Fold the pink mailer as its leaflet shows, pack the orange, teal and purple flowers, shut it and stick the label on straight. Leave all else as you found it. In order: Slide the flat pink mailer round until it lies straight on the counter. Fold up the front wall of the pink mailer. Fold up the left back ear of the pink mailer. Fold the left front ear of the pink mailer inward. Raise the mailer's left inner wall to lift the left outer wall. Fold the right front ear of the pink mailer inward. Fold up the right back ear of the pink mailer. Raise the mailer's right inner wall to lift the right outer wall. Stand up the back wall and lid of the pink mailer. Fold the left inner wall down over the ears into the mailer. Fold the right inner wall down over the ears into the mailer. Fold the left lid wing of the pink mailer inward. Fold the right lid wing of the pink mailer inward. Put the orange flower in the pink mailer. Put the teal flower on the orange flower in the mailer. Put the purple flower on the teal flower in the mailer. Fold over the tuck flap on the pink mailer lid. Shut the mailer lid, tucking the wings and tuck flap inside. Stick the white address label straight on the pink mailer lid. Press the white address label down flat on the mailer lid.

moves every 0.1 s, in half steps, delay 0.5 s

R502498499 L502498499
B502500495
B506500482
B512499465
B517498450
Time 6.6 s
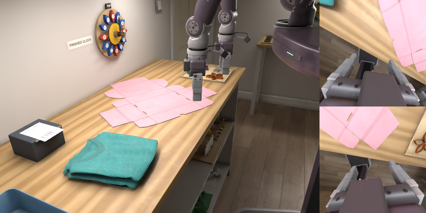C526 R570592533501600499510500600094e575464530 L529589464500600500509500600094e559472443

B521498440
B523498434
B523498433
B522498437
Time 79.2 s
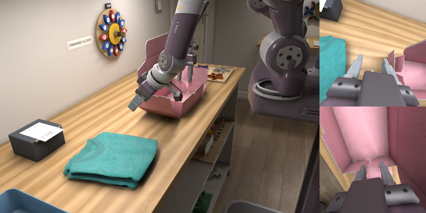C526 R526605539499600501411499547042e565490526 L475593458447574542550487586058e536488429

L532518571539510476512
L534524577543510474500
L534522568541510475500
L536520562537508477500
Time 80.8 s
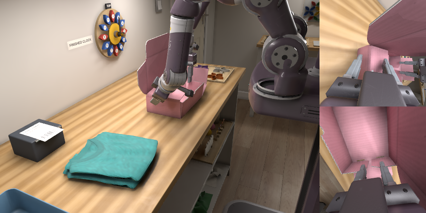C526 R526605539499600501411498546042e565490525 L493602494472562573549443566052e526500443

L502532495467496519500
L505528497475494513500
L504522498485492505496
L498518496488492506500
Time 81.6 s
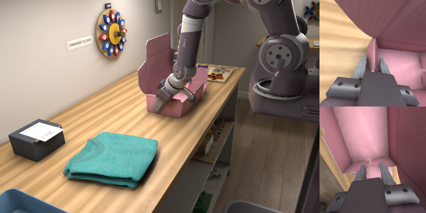C526 R526605539499600501411498546042e565490525 L494614493458579544557486581037e535502455

L487496482485484514500
L489498483488488511500
L490498485491490509500
hold
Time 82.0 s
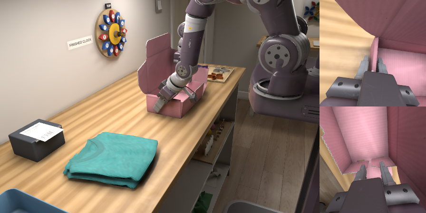C526 R526605539499600501411498546041e565490526 L494615492453582532552496586019e538503458

hold
L494498492
hold
hold
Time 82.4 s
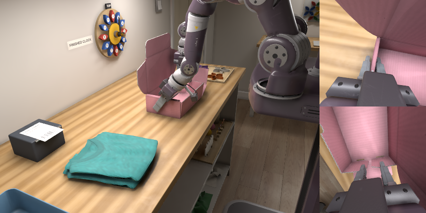C526 R526605539499600501411498546042e565490525 L492614490445581520544507589018e540502462

L495508494497496504500
L495518494496496504504
L495522494
L494524492
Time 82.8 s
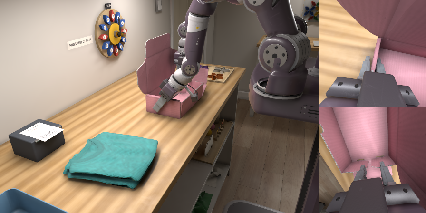C526 R526605539498600501411498546042e565490525 L492614490444581519543509590018e540502463

hold
L493520495
hold
hold
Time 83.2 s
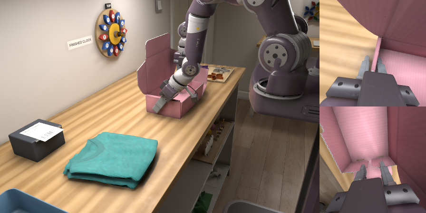C526 R526605539498600501411498546042e565490526 L492615489444581517542510590023e540503464

L495500503508504503506
L497486508515510499500
L496486506
L494490501504502504487
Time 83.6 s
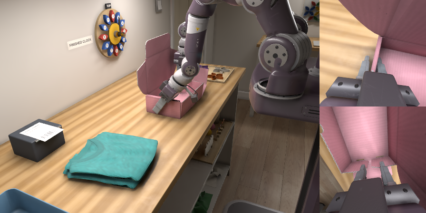C526 R526605539498600501411498546042e565490526 L492616489445582516542511590022e539503465

L494496496497496508500
L494500492493492508500
L495500491494494505500
L496500493
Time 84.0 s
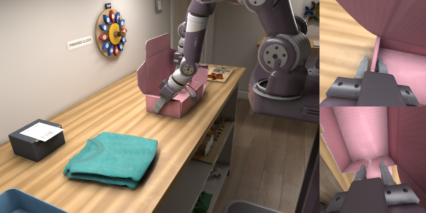C526 R526605539498600501411498546042e565490525 L493614490447582522545505589029e539502462

hold
hold
hold
L496510493496496502500
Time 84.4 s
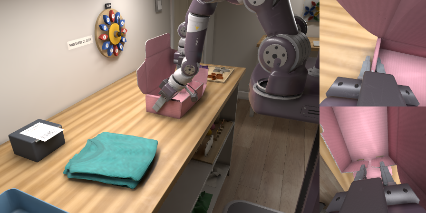C526 R526605539498600501411498546042e565490525 L492614490444581519543509590018e540502463

L496520493495496503504
L496526493
L496528493
L496524493
hold
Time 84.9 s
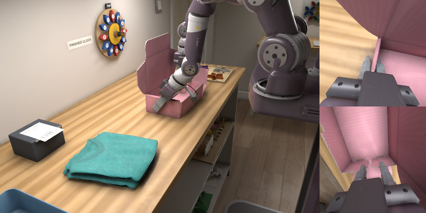C526 R526605539498600501411498546042e565490525 L492614489444581519543509590018e540502463

hold
hold
hold
L496500502510504502506
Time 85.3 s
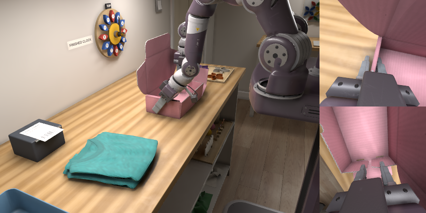C526 R526605539498600501411498546042e565490526 L492616489444581516542511590022e539503465

L499486507515508499500
L498486505512508501500
L497492504504504504487
L496496497496496506500
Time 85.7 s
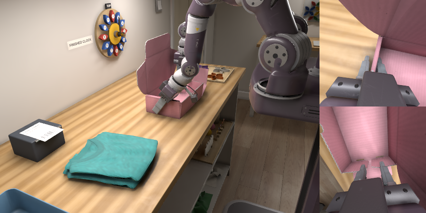C526 R526605539498600501411498546042e565490526 L492616489445582516542511590022e539503465

L495500491492492506500
L495500491494494505500
hold
hold
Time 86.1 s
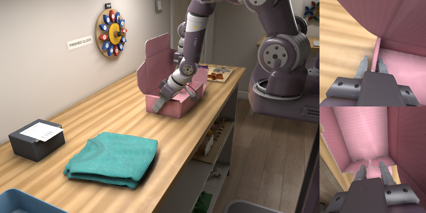C526 R526605539498600501411498546042e565490525 L492614490447582523545505589029e539502461

hold
hold
L497512495496496502500
L497522495495496503504
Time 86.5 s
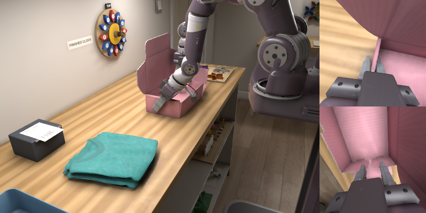C526 R526605539498600501411498546042e565490525 L492614489444581518543509590018e540502463

L496526493
L496528493
L497526495
hold
hold
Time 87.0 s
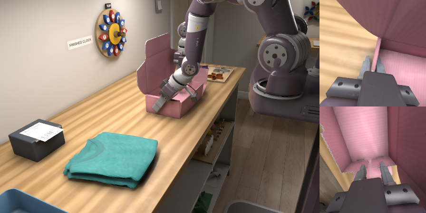C526 R526605539498600501411498546042e565490526 L492614489443580518542509590019e540502464

hold
hold
hold
hold
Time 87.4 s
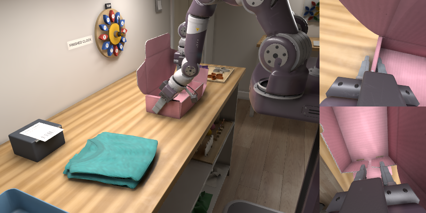C526 R526605539498600501411498546042e565490526 L492616489444581516541511590022e539504465

hold
hold
hold
hold
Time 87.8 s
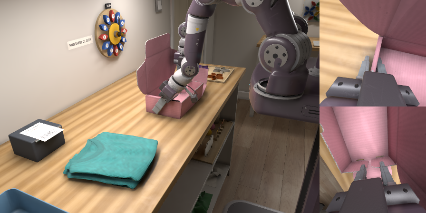C526 R526605539498600501411497546042e565490526 L492616489445582515541511590022e539504465

hold
hold
hold
hold
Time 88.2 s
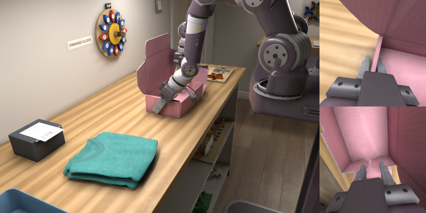C526 R526605539498600501411497546041e565490525 L492616489445582515541511590022e539504465

hold
L494514496504500507504
L496498502509504504500
L498484505512508501500
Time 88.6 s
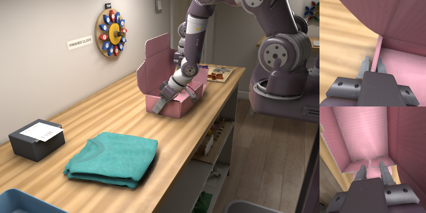C526 R526605539498600501411497546041e565490525 L492616489445582515541511590022e539504465

R504516498502502499500 L497484504510506502500
R502516499505502506500 L499490503
R501516502505500511500
R501516502504500512500
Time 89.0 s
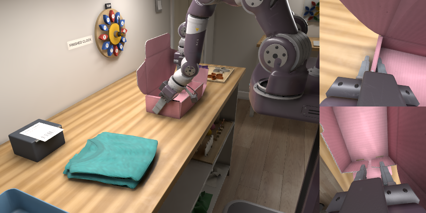C526 R526605539498600501411497546041e565490525 L492616489445582515541511590025e539504465

hold
R504516498501500502500
hold
hold
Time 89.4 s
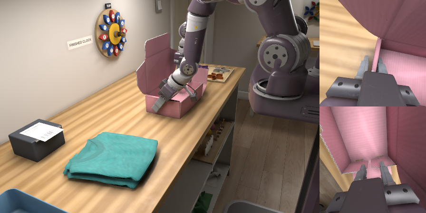C526 R526605539495600504412494546041e565489525 L492614489446581522544506590026e540502462

L498504496496498502493
L496508493493496504500
L497514495493496504500
L497520495495496503500
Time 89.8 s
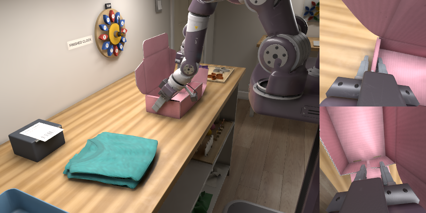C526 R525605539489599507412487546041e566488524 L492614490445581522544506589026e540502462

L496522493
L496524493
L496524493
hold
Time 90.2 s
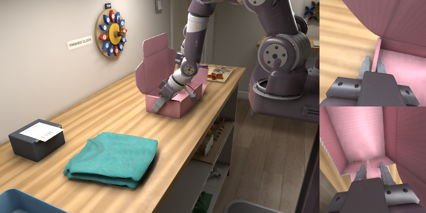C526 R525605539488599507412486546041e566488524 L492614489444580519543508590020e540502463

hold
L496520493499498503505
L496522493
L497524495
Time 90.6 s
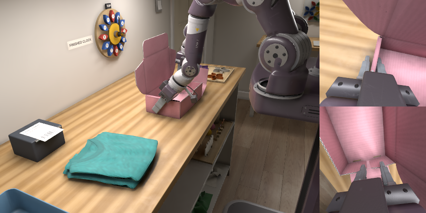C526 R525605540488599507412486546042e566488524 L492616489443580517542510590020e539504464

L496524497500500504500
L496524497
hold
hold
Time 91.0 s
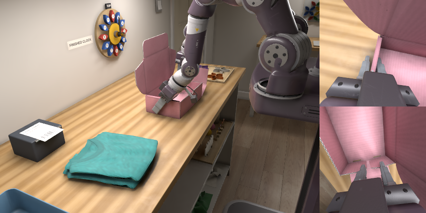C526 R525605540488599507412486546041e566488524 L492616489444581517542510590024e539504464

hold
L494524496502500508492
hold
hold
